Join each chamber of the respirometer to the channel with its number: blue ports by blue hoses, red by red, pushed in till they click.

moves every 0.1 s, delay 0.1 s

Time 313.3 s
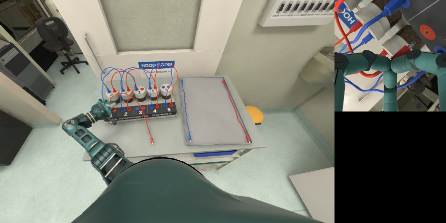C554 R416650372513548587408538493003t500492638i509505633m491505639e446621282 E492554

hold
R499504500502500501500
R499508499504500501500
R499509498505500501500
R500508498504500501500
R500507499
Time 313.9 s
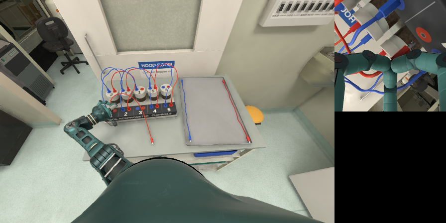C554 R416652371512543589407537494003t500492638i509505633m491505639e445621282 E492554

R500507499
R500505500500501500500
R500504500
R500504500
R500506500
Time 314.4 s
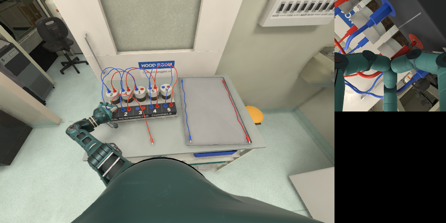C554 R416656371513542590407537496003t500492638i509505633m491505639e444619283 E492554

R500507499498499500500t500507495m509495493
R501508499496500500500t500508495i499500500m510494493
R501509500492500500500t500509494i498499499m511493492
R501511500488500501500i497498498m512493490
R501511500486500502500t500510493m513492490
